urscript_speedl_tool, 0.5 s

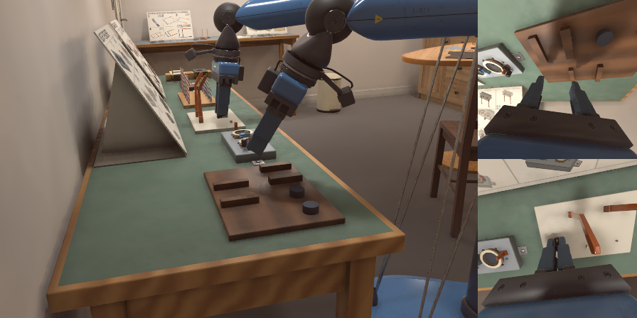R -55 253 1060, -14 99 -4, -26 0 97, 9. L 27 218 684, -49 87 10, -21 0 -98, 52. Base. Camera 302, -1 35 94, 100 4 0

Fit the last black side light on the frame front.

speedl(in_tool([0.009, -0.031, -0.059, 0.12, -0.01, -0.76]), a=5) # right
rq_move(255) # right
speedl(in_tool([0.000, 0.000, 0.000, 0.00, 0.00, 0.00]), a=5) # left
rq_move(115) # left
set_base([0.000, 0.000, 0.000])
